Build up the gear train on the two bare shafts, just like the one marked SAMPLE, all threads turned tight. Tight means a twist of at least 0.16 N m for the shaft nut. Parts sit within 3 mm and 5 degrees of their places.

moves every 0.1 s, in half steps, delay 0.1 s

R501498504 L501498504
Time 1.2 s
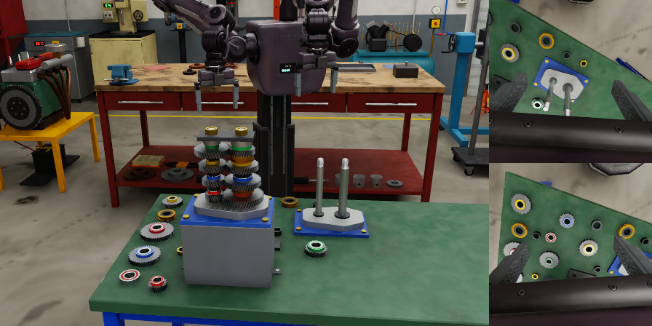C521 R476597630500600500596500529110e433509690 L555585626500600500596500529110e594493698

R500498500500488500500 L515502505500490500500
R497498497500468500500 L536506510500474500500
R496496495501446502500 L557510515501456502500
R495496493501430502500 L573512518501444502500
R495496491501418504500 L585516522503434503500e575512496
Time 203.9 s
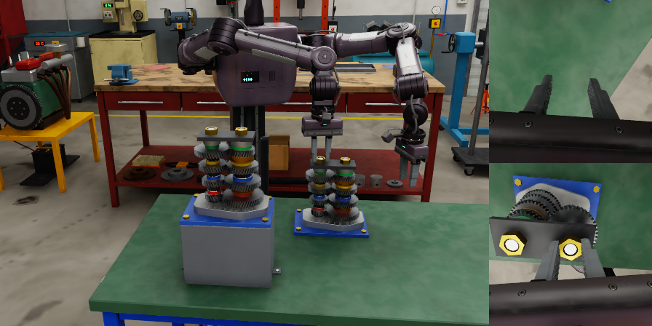C521 R554624580500600500401500516026e485535605 L621645584500600500480500598046e628546653

R497498503498610499500e506504502
R497498503498608499500e508508501
R497498503498610499500e508508501
R497498503498610499500e508502503
R497498503498608499500e507498505
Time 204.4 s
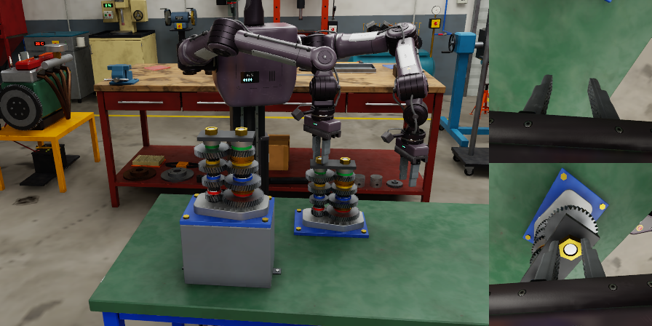C521 R554625580500600500465500594026e485536605 L621645584500600500481500598046e628546653

R497498503498610499500e508502503
R497498503498610499500e508508501
R497498503498610499500e508504503
R497498503498602499500e507500505
R497498503498564499500
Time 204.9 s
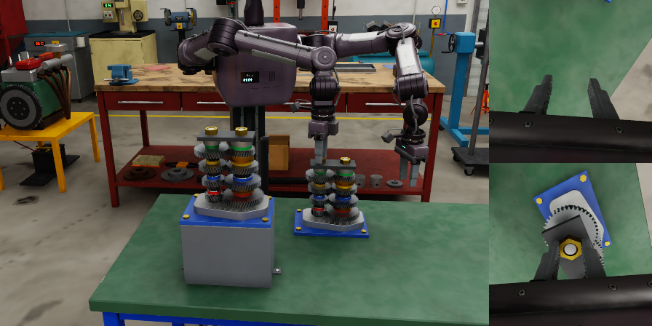C521 R554625580500600500560500580029e485535605 L621645584500600500480500598046e628546653

R497498501500526500500
hold
hold
R497498501501504498517
hold
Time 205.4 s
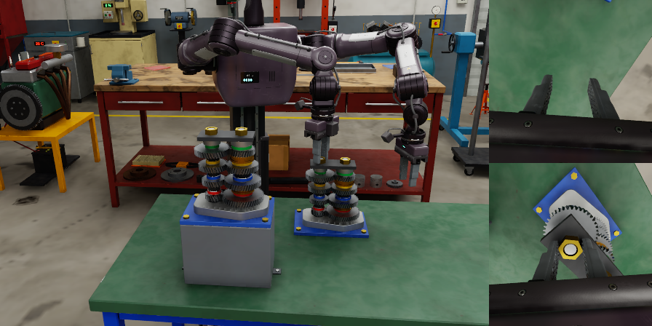C521 R554625580500600500568500573029e485536605 L621645584500600500481500598046e627546653

hold
R497498503498502499500
hold
R497500503
R497496501
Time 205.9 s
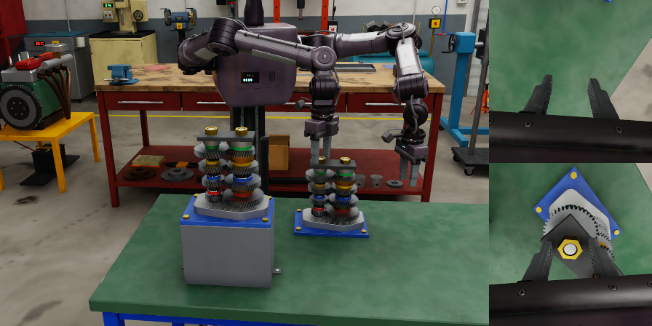C521 R554625580500600499569501573046e485536605 L621645584500600500481500598046e627546653

R497480501
R495460502e504472512
R485446501e497454516
R470440496e483454511
R445450487e460454505
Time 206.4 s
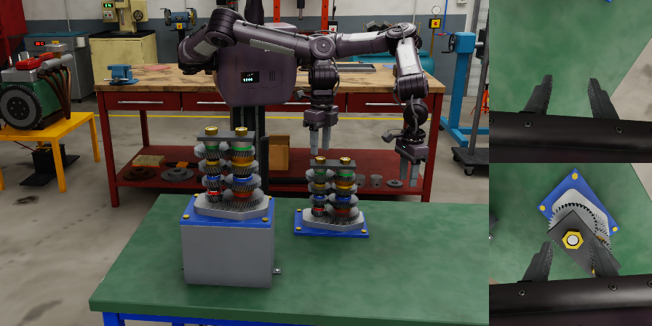C521 R551614580500600499569501573046e482527607 L621645584500600500481500598046e627546653

R420464480e438462495
R403476474e426474489
R401486474e426484489
R416494479e439492493
R437498486
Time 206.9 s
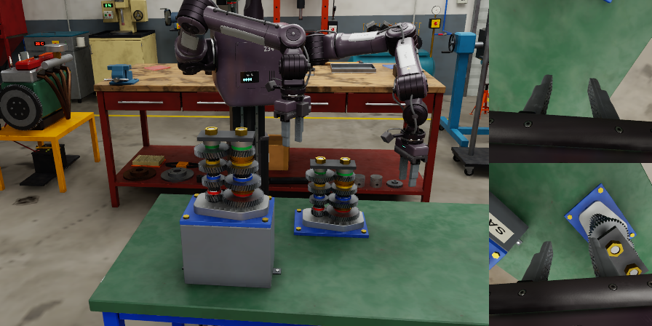C521 R528608573501600499569500573046e461519605 L621645584500600500481500598046e627546653

R466498494
R487498500
hold
hold
hold
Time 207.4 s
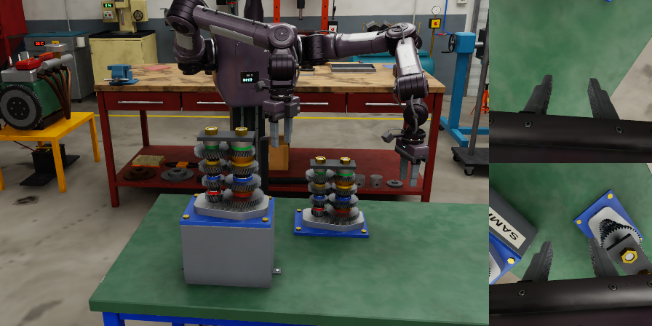C521 R524608572500600499569500573046e457519605 L621645584500600500480500598046e628546653

hold
hold
hold
hold
hold
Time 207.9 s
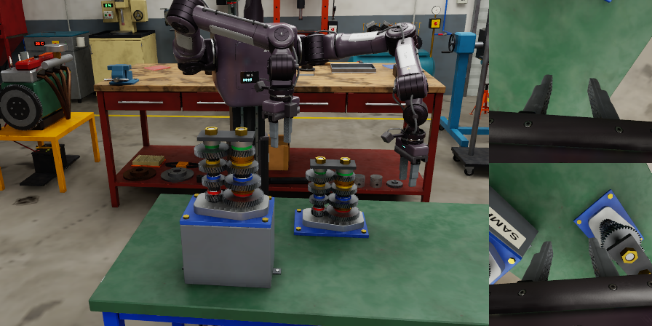C521 R524608572500600499569500573046e457519605 L621645584500600500481500598046e627546653

hold
hold
hold
hold
hold
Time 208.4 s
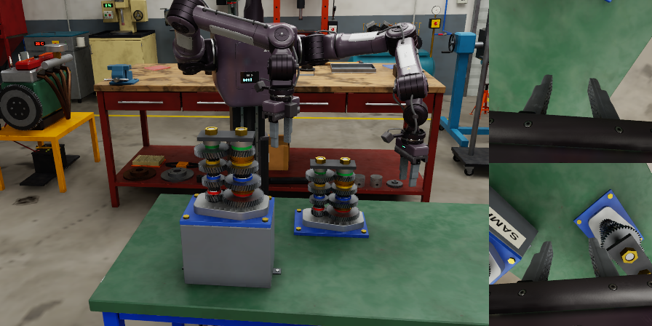C521 R524608572500600499569500573046e457519605 L621645584500600500481500598046e627546653

done
